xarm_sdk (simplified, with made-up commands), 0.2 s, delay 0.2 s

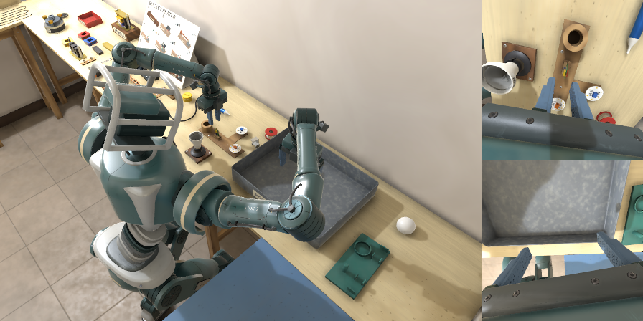R 334 -356 213, 0 0 -100, 0 -100 0, 110. L 451 96 110, -1 0 -100, 98 -19 -1, 26. Base. Camera -382 -702 1109, 53 43 -74, 60 -80 -3
right.set_servo_cartesian([334.0, -355.6, 213.3, 180.0, 0.0, 0.0])
right.set_gripper_position(850)
left.set_servo_cartesian([450.9, 96.5, 110.3, -179.5, 0.3, 79.3])
left.set_gripper_position(198)
base.move(0.0, 0.0, 0.0)

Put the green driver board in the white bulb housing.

right.set_servo_cartesian([333.9, -355.7, 213.0, 180.0, 0.0, 0.0])
left.set_servo_cartesian([458.0, 95.6, 88.5, -179.9, 0.2, 79.3])
